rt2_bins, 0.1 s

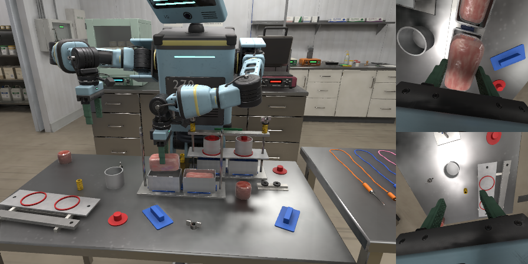R 371 -340 307, 0 0 -100, 100 0 0, 69. L 343 -99 145, 0 1 -100, 100 1 0, 57. Base. Camera 1234 103 587, -93 -7 -35, -8 100 0

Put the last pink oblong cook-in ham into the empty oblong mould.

0 128 128 128 128 128 128 94 128 128 126 128 128 128 128 128 128 128
